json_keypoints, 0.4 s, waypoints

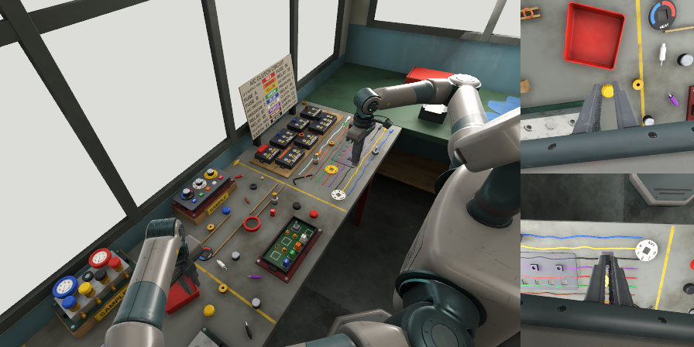R 422 -419 130, 0 0 -100, 13 99 0, 7. L 599 326 113, 0 0 -100, 0 -100 0, 20. Camera 166 483 907, 47 -56 -69, -81 -59 -7
{"right": {"points": [421.9, -418.6, 250.1, 420.1, -432.3, 130.2, 423.5, -406.0, 130.0]}, "left": {"points": [598.9, 326.1, 232.9, 598.9, 305.9, 112.9, 599.0, 345.9, 112.8]}}

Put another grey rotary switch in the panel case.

{"right": {"points": [449.2, -246.1, 251.4, 447.3, -256.0, 131.5, 450.1, -236.2, 131.4]}, "left": {"points": [598.7, 326.3, 233.4, 598.7, 306.0, 113.5, 598.9, 346.0, 113.4]}}
